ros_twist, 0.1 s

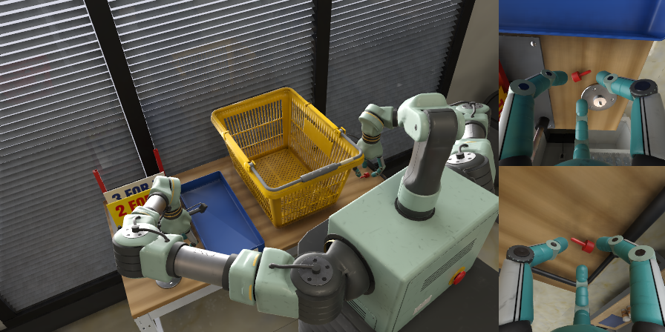R 454 -407 39, 0 -1 -100, -17 -99 1, 44, tips 0 -30 147, 26 15 146, -26 15 146. L 556 296 71, 0 0 -100, -92 -40 0, 45, tips 0 30 147, 26 -15 146, -27 -15 147. Base. Camera -226 481 1054, 64 -37 -67, -57 -82 -8

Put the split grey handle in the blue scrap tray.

right_twist: {linear: {x: 0.015, y: -0.016, z: 0.051}, angular: {x: 0.00, y: 0.00, z: 0.00}}
right_gripper: {position: 0.044}
right_thumb: {thumb_x: 0.000, thumb_y: 0.000, thumb_z: 0.000}
right_index: {index_x: 0.000, index_y: 0.000, index_z: 0.000}
right_middle: {middle_x: 0.000, middle_y: 0.000, middle_z: 0.000}
left_twist: {linear: {x: -0.080, y: -0.112, z: 0.174}, angular: {x: 0.00, y: -0.01, z: 1.22}}
left_gripper: {position: 0.045}
left_thumb: {thumb_x: 0.000, thumb_y: 0.000, thumb_z: 0.000}
left_index: {index_x: 0.000, index_y: 0.000, index_z: 0.000}
left_middle: {middle_x: 0.000, middle_y: 0.000, middle_z: 0.000}
cmd_vel: {linear: {x: 0.000, y: 0.000}, angular: {z: 0.00}}
